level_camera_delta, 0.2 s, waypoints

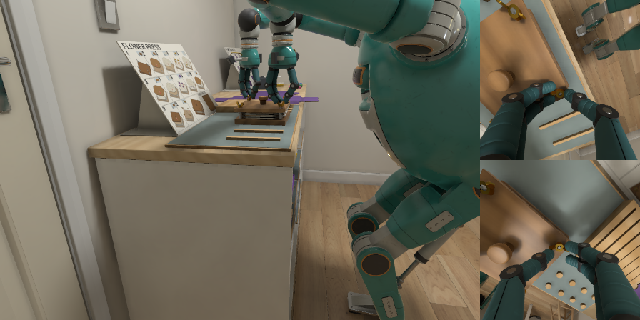R 32 129 1046, 0 100 1, -49 -1 87, 16, tips 0 -17 146, 12 16 147, -12 16 146. L 122 128 890, 1 100 0, 72 -1 -70, 12, tips 0 15 145, 12 -15 146, -12 -15 146. Base. Camera 1016, -1 34 94, 100 4 0

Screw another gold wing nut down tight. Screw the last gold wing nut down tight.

R498495502499440499499t500500500i500499500m500500500 L497495501500444500502t500502500i500500500m500500500 B501500500
